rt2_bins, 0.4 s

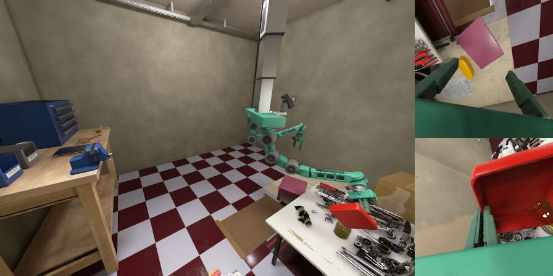R 406 -732 263, -39 -81 -45, -45 59 -67, 4. L 518 169 301, 0 0 -100, 0 100 0, 104. Base. Camera -483 -1364 928, -3 95 -32, 100 3 0

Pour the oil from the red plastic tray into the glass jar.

0 147 154 129 85 159 125 255 128 128 128 128 128 128 0 128 128 128
